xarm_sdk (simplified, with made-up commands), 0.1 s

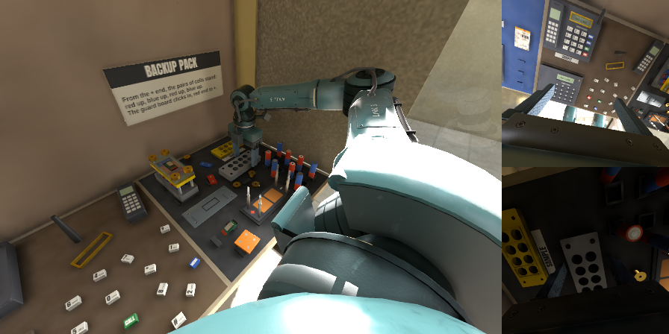R 427 -491 33, 0 0 -100, -100 8 0, 73. L 467 104 283, 0 0 -100, 0 -100 0, 110. Base. Head -53 39. Camera 81 -68 438, 47 -62 -63, -80 -61 0
right.set_servo_cartesian([427.4, -491.0, 32.8, -179.8, 0.0, -94.5])
right.set_gripper_position(564)
left.set_servo_cartesian([467.1, 104.4, 283.0, 180.0, 0.0, 0.1])
left.set_gripper_position(850)
base.move(0.0, 0.0, 0.0)
head.move(-52.8, 39.3)

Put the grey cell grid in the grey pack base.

right.set_servo_cartesian([427.5, -491.1, 28.0, -179.8, 0.0, -94.5])
left.set_servo_cartesian([467.1, 104.6, 283.0, 180.0, 0.0, 0.1])
base.move(-0.2, 0.0, 0.0)
